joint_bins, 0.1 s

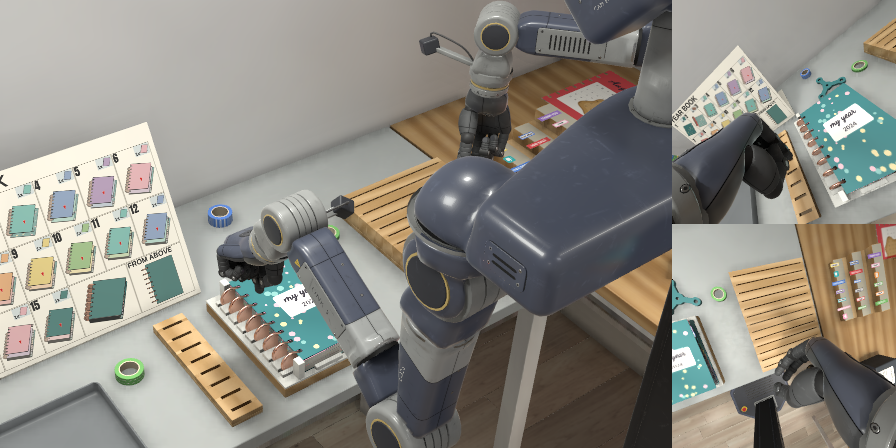R joints 45 83 -91 85 88 -88 95, 476 -175 1042, -39 55 -74, 43 -60 -67, 8, tips 15 36 124, 24 59 125, 6 59 125, -10 40 66, -21 39 59. L joints 3 13 -2 106 1 -81 -1, 497 202 968, 0 0 -100, -100 0 0, 0, tips 21 -44 80, 18 -47 124, 6 -44 75, -10 -40 66, -22 -38 60. Torso joints 693. Base. Camera -526 851 2049, 62 -48 -62, -59 -81 3

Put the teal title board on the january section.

done
